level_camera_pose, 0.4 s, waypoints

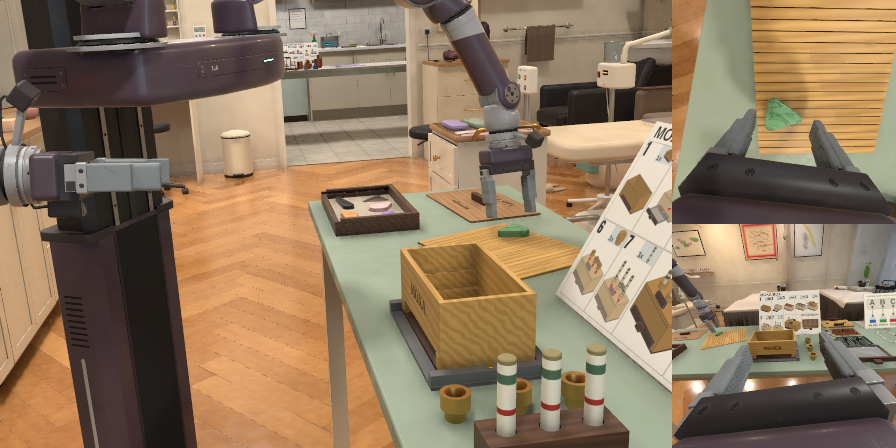R -212 151 787, 99 7 14, 15 -13 -98, 94. L 328 372 1372, 7 98 -18, -96 1 -29, 75. Base. Camera 430, -1 27 96, 100 5 0
R447538447599507514515487402094 L582593593507598482404501471075 B500500500

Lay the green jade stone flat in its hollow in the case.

L582601593506598482405500470075
